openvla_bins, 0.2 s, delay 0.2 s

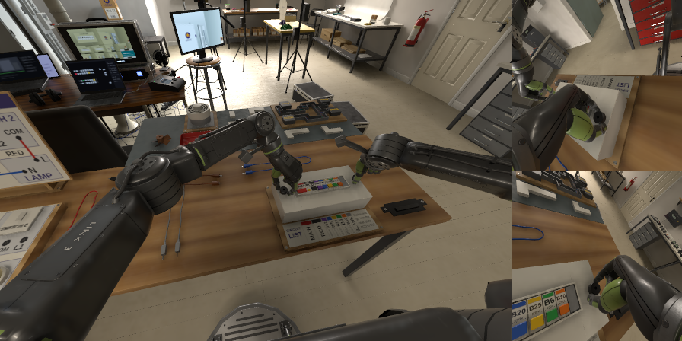R 345 22 624, 0 69 72, 56 -60 57, 13, tips 14 27 124, 15 66 125, 6 45 63, -10 43 56, -22 42 51. L 91 61 589, 0 68 73, -85 -38 35, 13, tips 15 -27 125, 15 -66 126, 7 -45 62, -10 -43 56, -22 -42 50. Camera 566, 0 -69 -73

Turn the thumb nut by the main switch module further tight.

128 128 127 129 86 84 53 128 128 128 128 128 128 128 127 131 128 127 131 128 127 131 128 128 128 128 87 84 53 128 128 128 128 128 128 128 129 131 128 129 131 128 128 130
